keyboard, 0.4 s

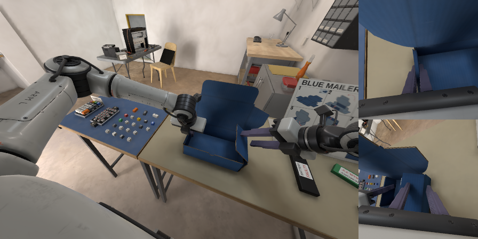R 276 370 299, -34 73 59, 73 60 -32, 50. L 57 443 391, 16 91 39, 93 0 -37, 9. Base. Camera 474, 0 67 74, 100 0 0

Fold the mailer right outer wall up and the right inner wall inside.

R> a21 f31 w9 k6 l13 L> x5
